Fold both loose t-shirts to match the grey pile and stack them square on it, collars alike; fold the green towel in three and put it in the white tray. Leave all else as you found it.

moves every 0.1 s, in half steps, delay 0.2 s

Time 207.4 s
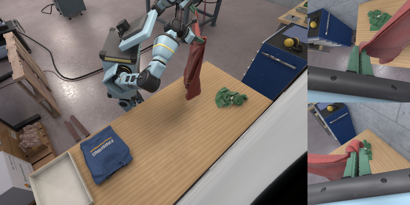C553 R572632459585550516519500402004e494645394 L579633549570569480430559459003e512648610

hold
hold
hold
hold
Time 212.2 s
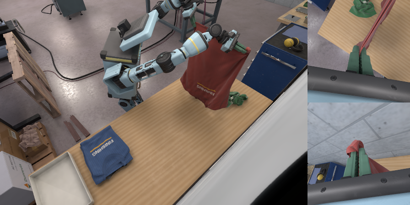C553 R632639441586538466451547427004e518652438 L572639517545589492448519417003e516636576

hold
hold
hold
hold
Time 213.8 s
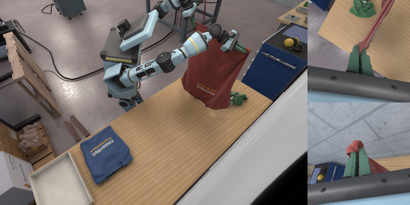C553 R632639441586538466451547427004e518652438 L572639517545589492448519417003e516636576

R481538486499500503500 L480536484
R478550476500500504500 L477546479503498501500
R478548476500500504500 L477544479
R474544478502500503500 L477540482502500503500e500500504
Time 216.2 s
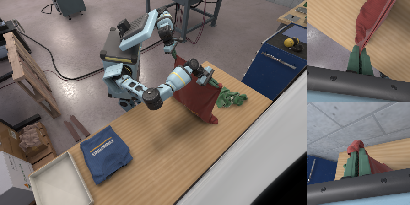C553 R598684414581550468445543428004e497669382 L539684490540592503449525418003e521642565

R471536476502500503500 L471534476
R482520483 L481520486501500502500
hold
R501500502
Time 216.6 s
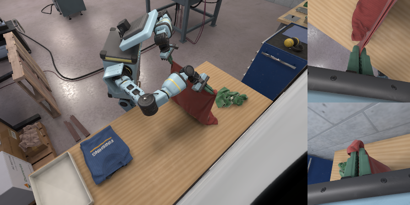C553 R591692409579552469444543429004e490674376 L532692484538592505449526418003e521644559

L501500502
hold
hold
R503500501 L503500501 B499499500
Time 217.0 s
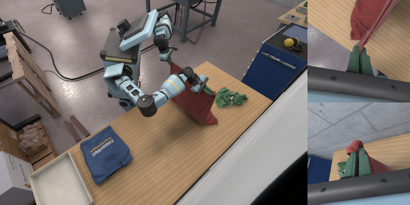C553 R591693409579553469444542429004e489674376 L531693484538592505449525418003e521644558

R505500504 L505500504 B498498500
R505500504 L506500506 B497498500
R508498505 L506498506 B497497500
R509498506 L507498507 B496496500
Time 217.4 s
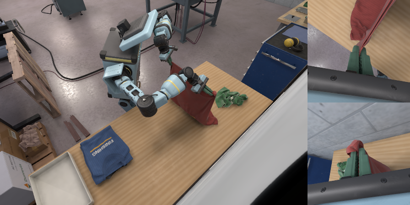C553 R591693408579553469444542429004e489674376 L531693484538592505449525418003e521644558

R511500507 L511500510 B495495500
R513502509 L511500510 B494495500
R514500510 L512500511 B493495500
R515498512e517490515 L515500512 B492494500
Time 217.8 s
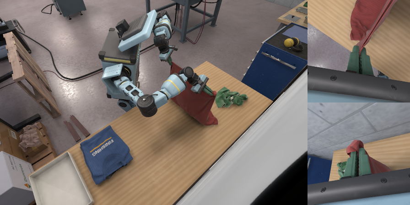C553 R591693408579553469444542429004e490674376 L531693484538592505449525418003e520645558

R516498514 L516500514e500498514 B492493500
R519498514 L519498514 B491492500
R520500513 L519498514 B491491500
R521504515 L521502518 B490491500
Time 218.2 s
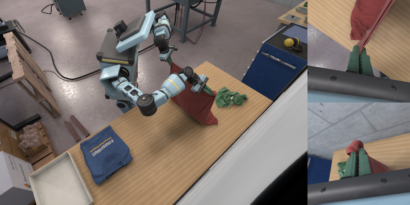C553 R591693409579553469444542429004e489672376 L531693484538592505449525418003e517645559

R522500517 L523500518 B489491501
R523498518 L523500518 B489491501
R522498519 L522498519 B488490500
R523500518 L524498520 B488489500
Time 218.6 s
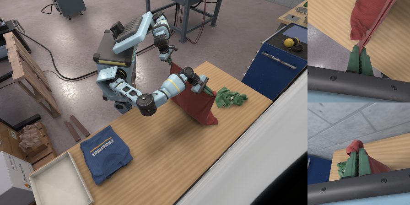C553 R591693408579553469444542429004e489672376 L531693484538592505449525418003e513646559

R525500517 L524500520 B488489500
R526500519 L526500519 B488489500
R528500522 L527500521 B487489500
R527500521 L527500523 B487489500
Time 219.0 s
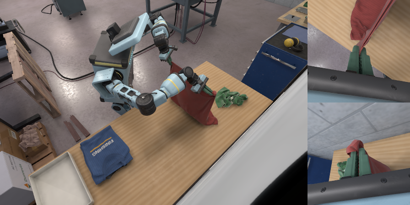C553 R591693408579553469444542429004e488671377 L531693484538592505449525418003e509647559

R526500522 L526500522 B487489500
R526500522 L526500522 B487489500
R527500521 L527500521 B487489500
R526500519 L527500521 B487488501
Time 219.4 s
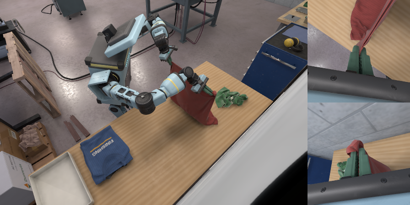C553 R591693409579553469444542429004e487671378 L531693484538592504449525418003e504649558

R527500521 L526500522 B487488501
R526498519 L524500520e498498515 B487489500
R524498520 L524500520 B488490500
R524500520 L524498523 B488490500
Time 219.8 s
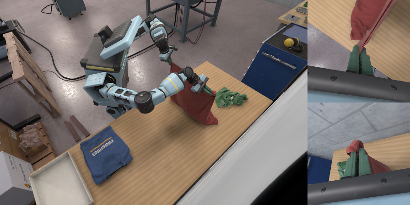C553 R591693409579553469444542429004e486671380 L531693484538592505449525418003e498651558

R524498520 L526498522 B488490500
R522502517 L523500518 B489490500
R521500515 L520500516 B489490500
R522500517 L521500515 B490491500
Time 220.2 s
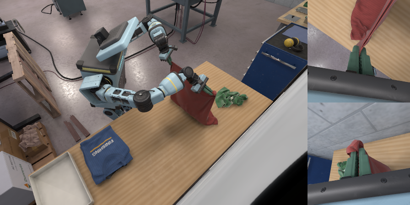C553 R591693409579553469444542429004e484672383 L531693484538592504449525418003e492651557

R520500516 L520500516 B490492500
R518500517 L518500517 B491492500
R517500515 L517500515 B492493500
R516500511 L516500511 B493494500
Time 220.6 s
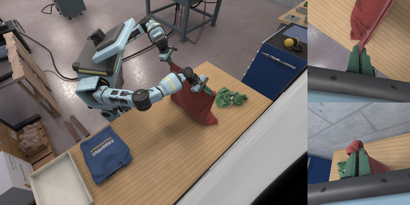C553 R591693408579553469444542429004e482672385 L531693484538592505449525418003e488652555

R515502509 L515500512 B493494500
R513500509 L512500511 B494494501
R510498508500502500500 L510498508 B495495501
R509500506 L509500506 B495496500
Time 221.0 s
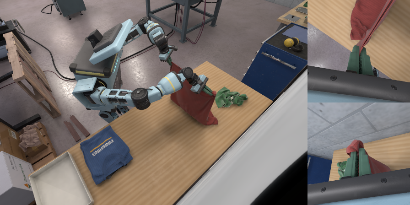C553 R591693409579553469444542429004e481673388 L531693484538592504449525418003e485653554

R509502506 L509502506 B496497500
R506500506500500500500 L506500506 B497498500
L502498503
R503500501 L502500503 B499499500
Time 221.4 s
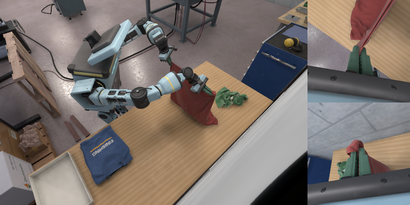C553 R590693408579553469444542429004e480673390 L531693484538592505449525418003e483654553

L501500502
hold
hold
hold
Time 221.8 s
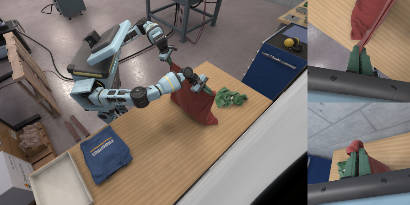C553 R590693409579553469444542429004e479673390 L531693484538592504449525418003e482654553

hold
R486516490501500502500 L486516490
R474532478 L474532478503500501500
R470542472502500503500 L468540473504500502500
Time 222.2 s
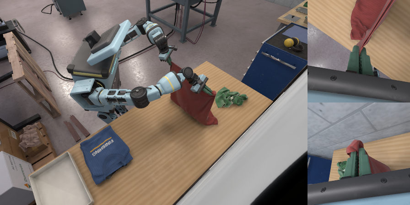C553 R590693409579553469444542429004e479673390 L531693484538592504449525418003e482654553

R470540472 L468538473
R468540473500500504500 L468540475502500503500
R468540475500500504500 L469542477504500502500
R470540474502502506500 L471540476504500502500
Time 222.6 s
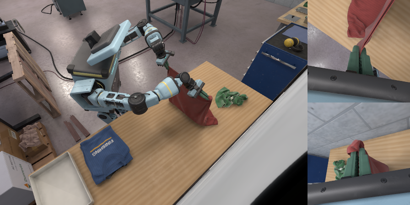C553 R584700404578554470443542429004e477675380 L525700479537593506449526418003e484656550

R470542472 L470538474
R471542473502500503500 L468538473501500502500e506504475
R470540474502500503500 L468540475504498502500
R470538474502502503500 L468538475
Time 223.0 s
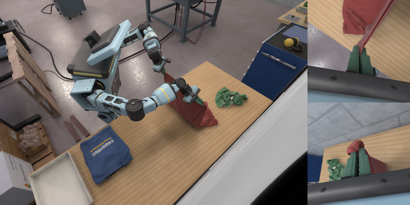C553 R578709399576557470442541430004e473678371 L518709474536593508448527419003e485659546

R470538474500502504500 L470538474504500502500
R470542474500500504500 L470540474
R470540474502500503500 L468540475502500503500
R470540474502500503500 L468538475
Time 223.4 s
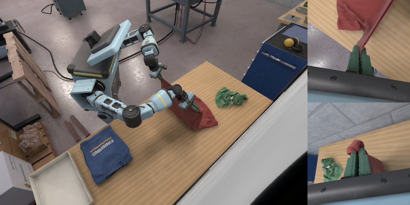C553 R571718393575560470441540430004e469682363 L511718469534593511448529419003e487661540

R470540474500500504500 L470538474503500501500
R470540474500500504500 L470540474504500502500
R471540476502502503500 L470540474
R471540473502502503500 L468540475503500501500
